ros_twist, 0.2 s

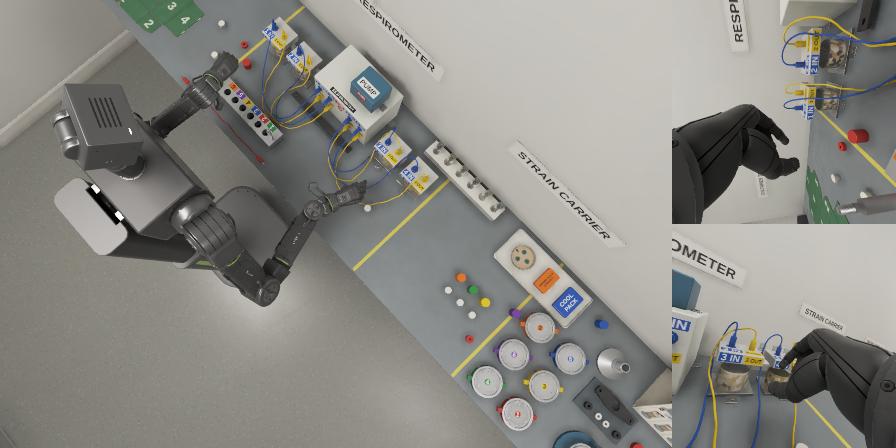R 497 -317 132, 73 6 -68, 61 -50 61, 11, tips 13 22 105, 13 57 105, 6 36 62, -9 34 55, -18 32 50. L 447 294 192, 32 70 -63, -95 25 -21, 12, tips 12 -22 104, 13 -57 105, 5 -36 62, -8 -34 55, -18 -33 49. Base. Camera 216 -497 1428, 9 10 -99, 73 -68 0

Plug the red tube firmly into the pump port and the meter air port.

right_twist: {linear: {x: -0.067, y: 0.074, z: -0.074}, angular: {x: -0.65, y: 0.13, z: -0.12}}
right_gripper: {position: 0.012}
right_thumb: {thumb_x: 0.000, thumb_y: 0.000, thumb_z: 0.000}
right_index: {index_x: 0.000, index_y: 0.000, index_z: 0.000}
right_middle: {middle_x: 0.000, middle_y: 0.000, middle_z: 0.000}
right_ring: {ring_x: 0.000, ring_y: 0.000, ring_z: 0.000}
right_little: {little_x: 0.000, little_y: 0.000, little_z: 0.000}
left_twist: {linear: {x: 0.008, y: -0.011, z: 0.000}, angular: {x: -0.02, y: 0.13, z: 0.08}}
left_gripper: {position: 0.012}
left_thumb: {thumb_x: 0.000, thumb_y: 0.000, thumb_z: 0.000}
left_index: {index_x: 0.000, index_y: 0.000, index_z: 0.000}
left_middle: {middle_x: 0.000, middle_y: 0.000, middle_z: 0.000}
left_ring: {ring_x: 0.000, ring_y: 0.000, ring_z: 0.000}
left_little: {little_x: 0.000, little_y: 0.000, little_z: 0.000}
cmd_vel: {linear: {x: 0.000, y: 0.000}, angular: {z: 0.00}}
